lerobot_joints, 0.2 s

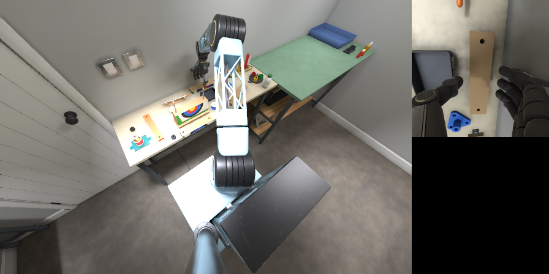R joints 35 58 13 70 -11 48 -16, 828 -391 83, 10 0 -99, 99 -9 10, 75, tips 0 -50 176, 30 48 178, 0 48 178, -30 48 178. Torso joints 680. Base. Camera -5 164 864, 40 -29 -87, -59 -81 0
{"j1.pos": 35.0, "j2.pos": 57.8, "j3.pos": 13.0, "j4.pos": 70.3, "j5.pos": -11.0, "j6.pos": 47.7, "j7.pos": -16.1, "grip.pos": 49, "thumb_x.pos": 0.0, "thumb_y.pos": -50.2, "thumb_z.pos": 176.0, "index_x.pos": 30.3, "index_y.pos": 47.6, "index_z.pos": 178.4, "middle_x.pos": 0.0, "middle_y.pos": 48.2, "middle_z.pos": 178.0, "ring_x.pos": -30.3, "ring_y.pos": 48.2, "ring_z.pos": 178.2, "t1.pos": 679.9, "forward.pos": 0.0, "left.pos": 0.0, "turn_left.pos": 0.0}

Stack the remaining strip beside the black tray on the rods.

{"j1.pos": 34.9, "j2.pos": 58.4, "j3.pos": 12.8, "j4.pos": 70.4, "j5.pos": -11.2, "j6.pos": 46.2, "j7.pos": -16.0, "grip.pos": 50, "thumb_x.pos": 0.0, "thumb_y.pos": -50.7, "thumb_z.pos": 176.4, "index_x.pos": 30.3, "index_y.pos": 47.9, "index_z.pos": 178.5, "middle_x.pos": 0.0, "middle_y.pos": 48.6, "middle_z.pos": 178.0, "ring_x.pos": -30.3, "ring_y.pos": 48.6, "ring_z.pos": 178.2, "t1.pos": 680.0, "forward.pos": 0.1, "left.pos": 0.0, "turn_left.pos": 0.0}
